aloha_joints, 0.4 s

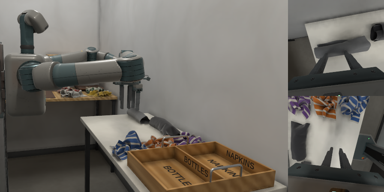R joints 99 38 -86 116 -79 95 -11, 521 -157 158, 0 0 -100, -100 1 0, 26. L joints 105 25 -115 76 108 -76 45, 713 181 77, 0 1 -100, -2 -100 -1, 70. Torso joints 604. Base. Camera 32 -1506 445, 40 90 -16, 92 -40 4
[1.833, 0.438, -2.011, 1.334, 1.882, -1.324, 0.785, 0.55, 1.731, 0.667, -1.500, 2.029, -1.384, 1.667, -0.189, 0.20, 0.604, 0.000, 0.000, 0.000]

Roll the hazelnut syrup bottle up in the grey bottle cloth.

[1.827, 0.437, -2.011, 1.331, 1.880, -1.321, 0.783, 0.55, 1.731, 0.667, -1.501, 2.029, -1.384, 1.667, -0.189, 0.20, 0.604, 0.000, 0.000, 0.000]
